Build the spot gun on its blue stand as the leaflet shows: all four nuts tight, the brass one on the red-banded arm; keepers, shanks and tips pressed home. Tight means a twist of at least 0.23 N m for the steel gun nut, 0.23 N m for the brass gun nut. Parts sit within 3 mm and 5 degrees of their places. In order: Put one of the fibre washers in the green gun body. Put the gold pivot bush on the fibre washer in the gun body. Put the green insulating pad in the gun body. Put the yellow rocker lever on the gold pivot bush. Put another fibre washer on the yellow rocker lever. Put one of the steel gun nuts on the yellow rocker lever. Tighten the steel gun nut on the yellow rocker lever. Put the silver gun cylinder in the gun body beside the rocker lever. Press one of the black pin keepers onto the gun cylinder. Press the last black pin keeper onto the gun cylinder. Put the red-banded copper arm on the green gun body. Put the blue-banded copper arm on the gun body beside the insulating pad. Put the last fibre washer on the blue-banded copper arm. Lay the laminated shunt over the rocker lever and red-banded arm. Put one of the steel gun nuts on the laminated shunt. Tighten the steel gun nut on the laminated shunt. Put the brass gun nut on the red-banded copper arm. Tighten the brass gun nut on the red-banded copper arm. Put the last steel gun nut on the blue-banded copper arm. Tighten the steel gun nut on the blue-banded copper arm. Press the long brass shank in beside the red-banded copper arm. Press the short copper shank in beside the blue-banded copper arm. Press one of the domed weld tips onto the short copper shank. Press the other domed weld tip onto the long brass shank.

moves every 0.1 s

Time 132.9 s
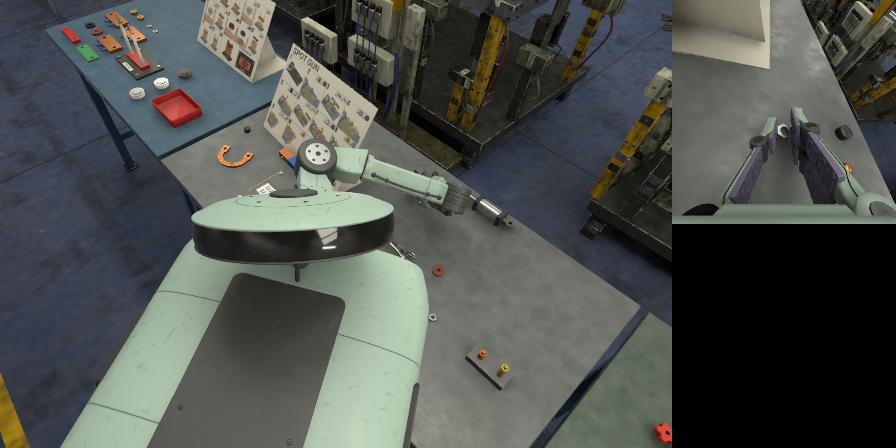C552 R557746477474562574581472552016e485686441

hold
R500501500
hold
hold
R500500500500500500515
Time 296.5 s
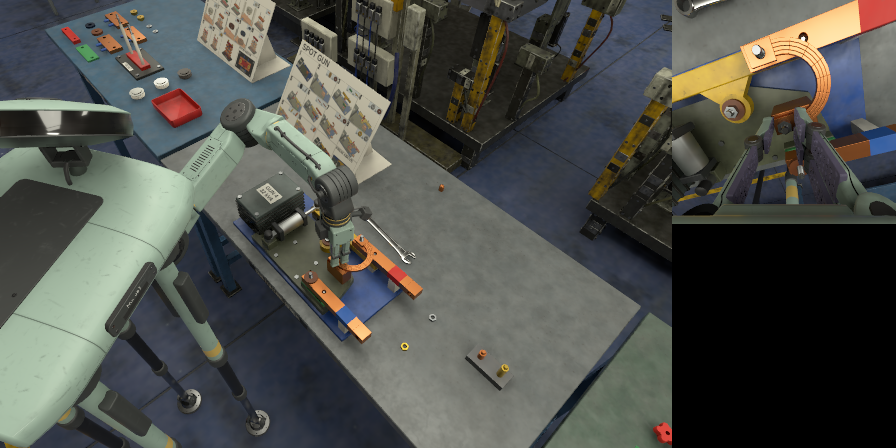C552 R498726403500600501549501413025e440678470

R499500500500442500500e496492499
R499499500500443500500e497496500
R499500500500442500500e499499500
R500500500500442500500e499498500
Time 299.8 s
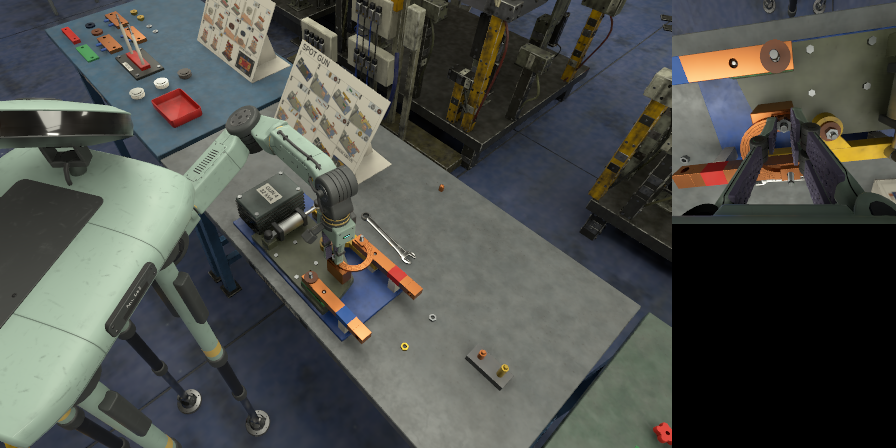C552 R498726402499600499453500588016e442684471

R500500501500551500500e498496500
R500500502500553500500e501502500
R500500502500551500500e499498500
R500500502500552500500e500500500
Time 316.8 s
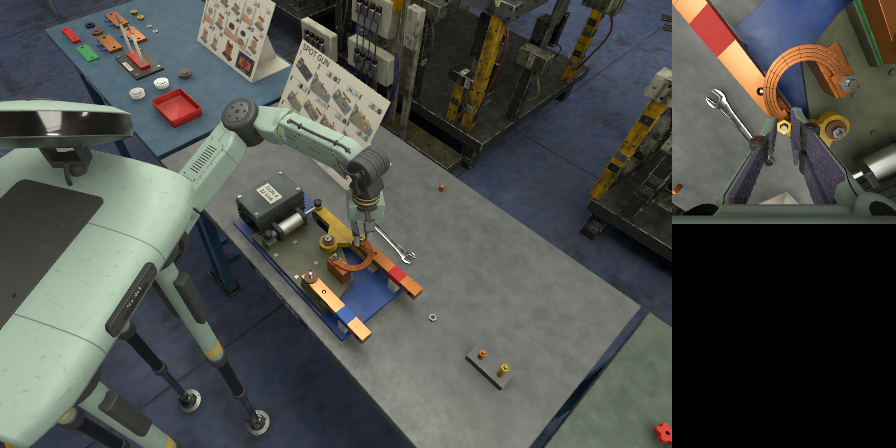C552 R515726416499600500400499499016e442676467

R499500500500551500500e504513503
R499500500500553500500
R499500500500553500500e503513503
R499500501500553500500
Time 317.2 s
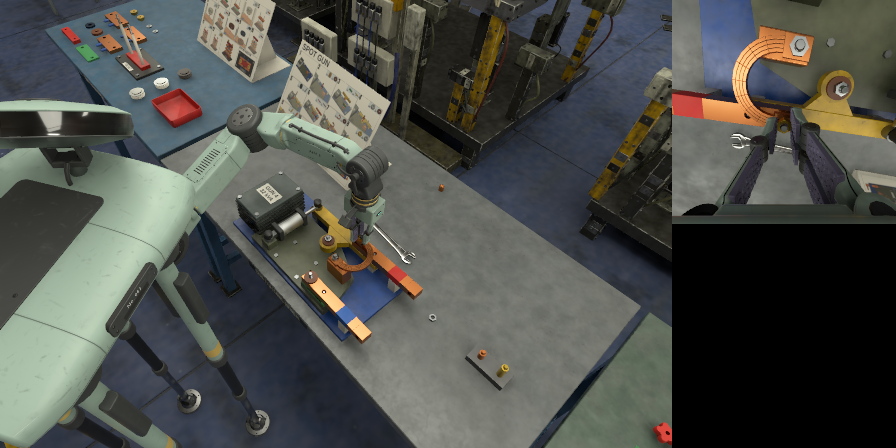C552 R515726416500600501423499563016e443682469

R499500501500554500500e503512502
R500500501500553500500e500502501
R500500501500553500500e497496501
R500500501500553500500
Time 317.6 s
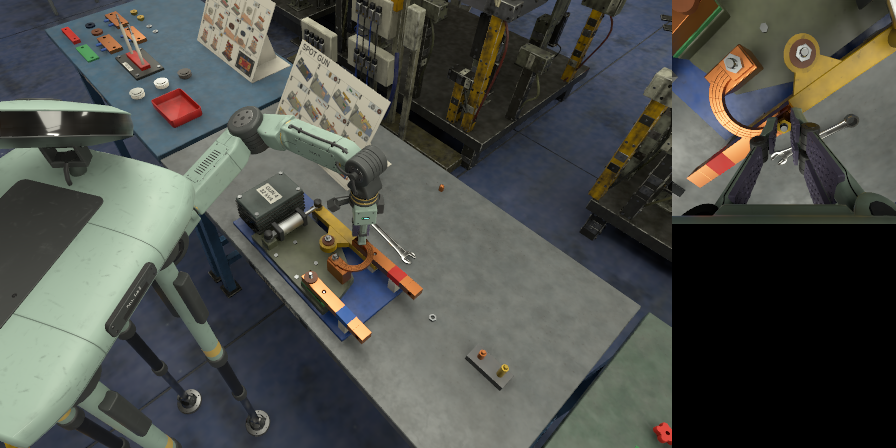C552 R514726417501600500502500600016e443684469

R500500501500553500500e499501501
R500500501500554500500e498496500
R500500501500554500500
R501500501500554500500e502505500
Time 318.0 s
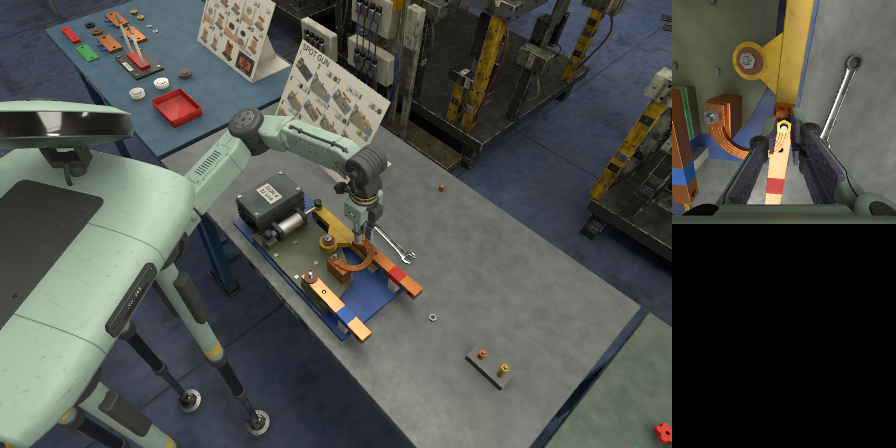C552 R515726417501600500573500568016e444686470

R501500501500554500500e499495499
R501500500500554500500
R501500500500554500500e501502500
R501500500500554499500e499495499
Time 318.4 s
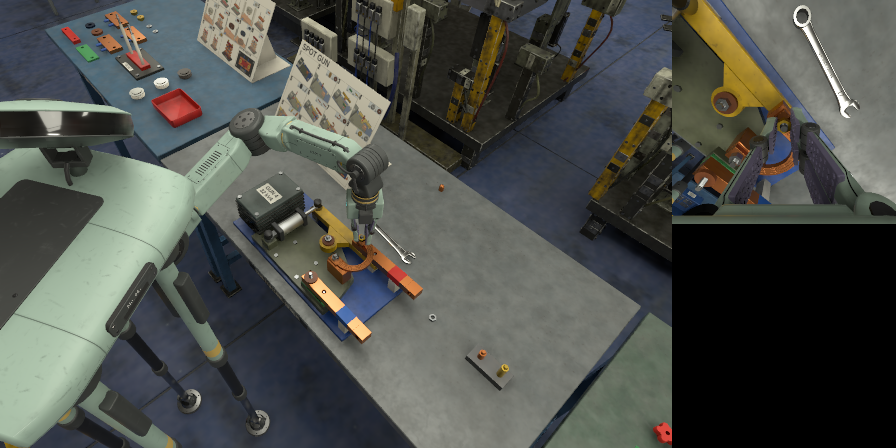C552 R515726417500600499600500504016e444686470

R501500500500553499500e499498500
R501500500500554500500e502504500
R501500500500553500500e500497499
R501500500500553499500e499498500
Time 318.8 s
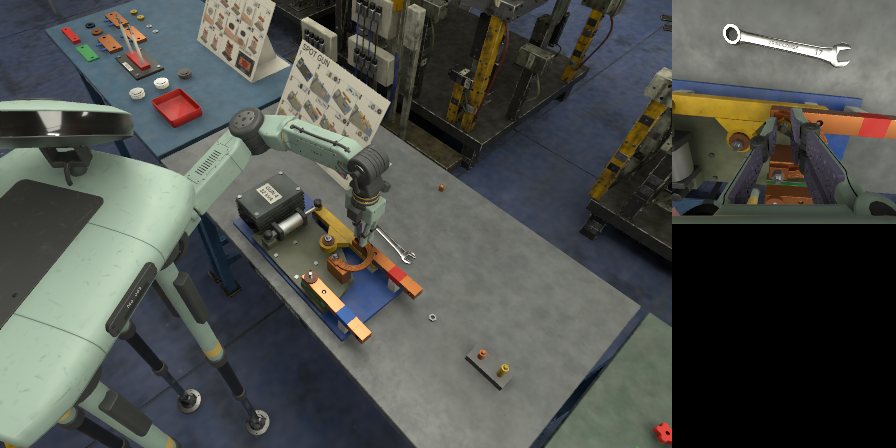C552 R515726417500600499565500424016e444685469

R500500499500554500500e501502500
R500500499500553500500e500497499
R500500499500554500500e501499499
R500500499500551500500
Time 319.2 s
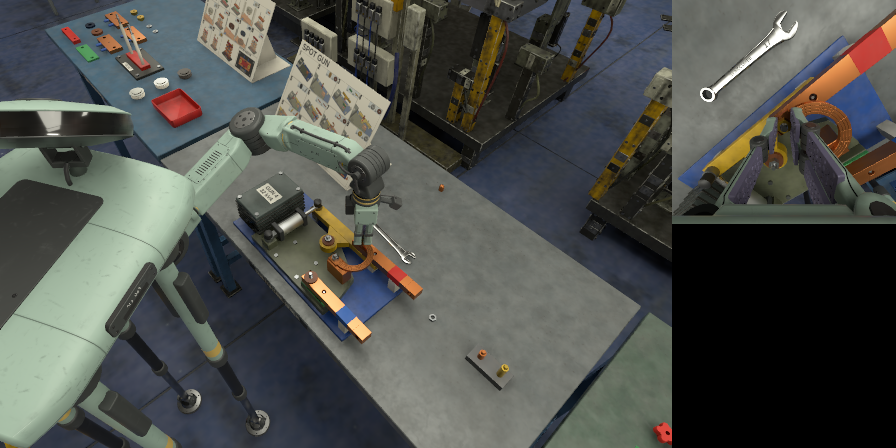C552 R515726417499600500492500400016e444685469

R500500500500531500500
hold
R500500500500502500500e499497500
hold
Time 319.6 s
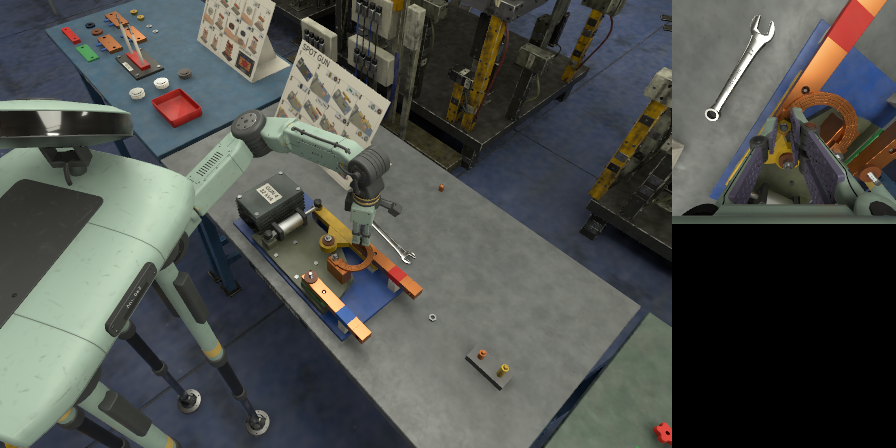C552 R515726417499600500473500404016e445687469

hold
R500500500500499500515
R500500500500499500509
hold
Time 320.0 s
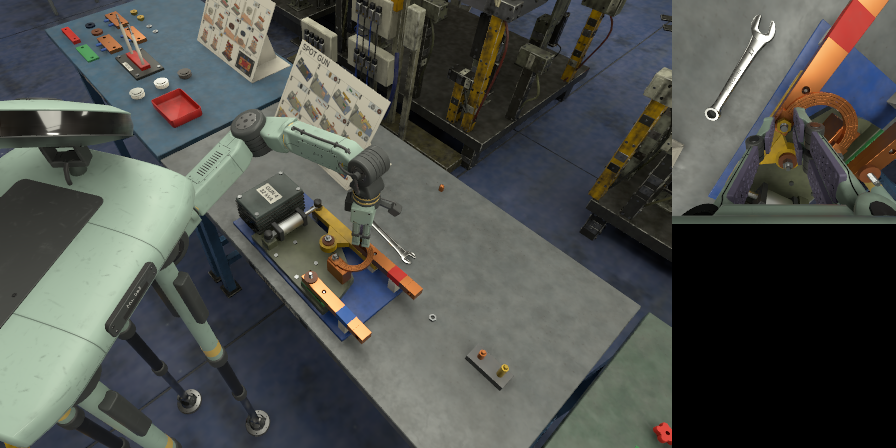C552 R515726417499600500474500403025e445686469

R500500500500496500500
R500500500500475500500
R500500500499454500500e495490500
R500500501500443500500
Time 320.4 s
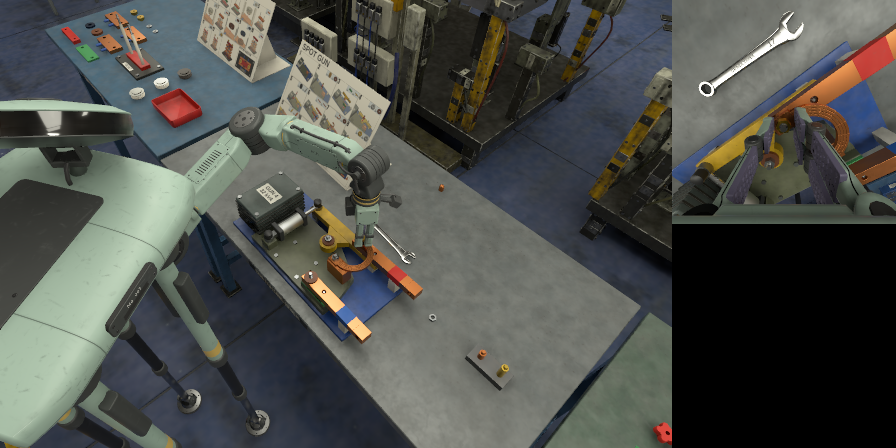C552 R515726417500600499508499400025e444685469

R500500501500441500500e493484499
R500499501500442500500
R499500501500442500500e493484498
R499500500500441500500e492482497
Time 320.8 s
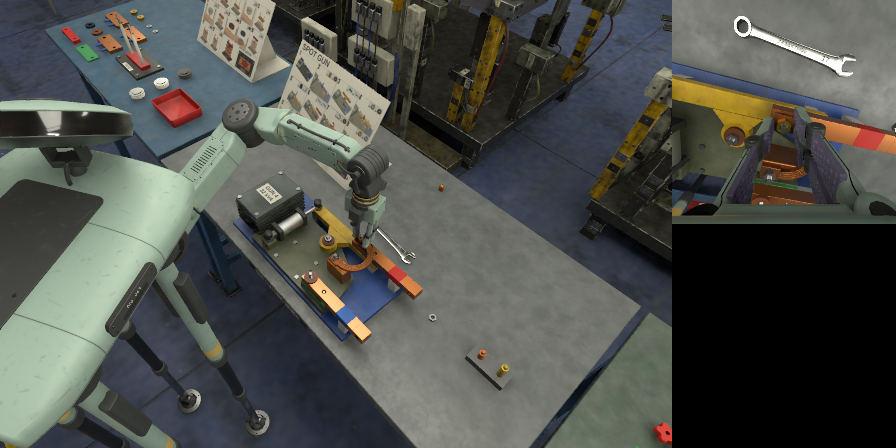C552 R515726417500600500588500452025e441678468

R499500500500442500500e497494499
R500499500500442500500
R500500500499443500500e500504502
R499500500500443500500
